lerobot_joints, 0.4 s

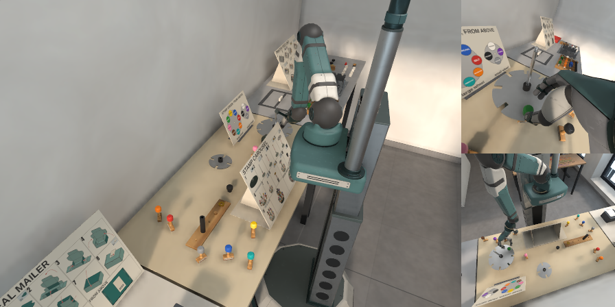R joints 66 51 134 -48 38, 272 -389 147, 42 -3 -91, -8 -100 0, 41, tips 15 19 125, 23 75 125, 7 75 125. Torso joints 796. Base. Camera 59 1140 1139, 24 -76 -61, -95 -31 1
{"j1.pos": 65.6, "j2.pos": 50.6, "j3.pos": 134.2, "j4.pos": -48.3, "j5.pos": 37.6, "grip.pos": 43, "thumb_x.pos": 15.2, "thumb_y.pos": 19.1, "thumb_z.pos": 124.6, "index_x.pos": 23.5, "index_y.pos": 75.0, "index_z.pos": 125.1, "middle_x.pos": 6.8, "middle_y.pos": 75.3, "middle_z.pos": 125.1, "t1.pos": 796.2, "forward.pos": 0.0, "left.pos": 0.0, "turn_left.pos": 0.0}

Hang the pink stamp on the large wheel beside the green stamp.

{"j1.pos": 61.2, "j2.pos": 39.2, "j3.pos": 130.6, "j4.pos": -21.3, "j5.pos": 6.6, "grip.pos": 46, "thumb_x.pos": 15.3, "thumb_y.pos": 17.7, "thumb_z.pos": 124.6, "index_x.pos": 23.4, "index_y.pos": 76.3, "index_z.pos": 125.0, "middle_x.pos": 6.8, "middle_y.pos": 76.6, "middle_z.pos": 125.0, "t1.pos": 796.1, "forward.pos": 0.0, "left.pos": 0.0, "turn_left.pos": 0.0}
